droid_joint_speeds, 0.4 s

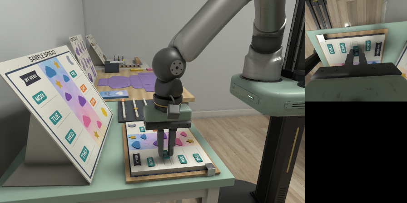R joints -56 56 -27 86 31 46 105, 507 365 48, 0 -1 -100, 100 4 0, 15. Torso joints 538. Base. Camera 602 855 356, -11 -94 -33, -99 12 1

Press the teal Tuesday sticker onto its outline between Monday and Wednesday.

[-0.01, 0.05, 0.02, -0.04, 0.02, -0.02, 0.02, 0.90, 0.000, 0.000, 0.000, 0.000]
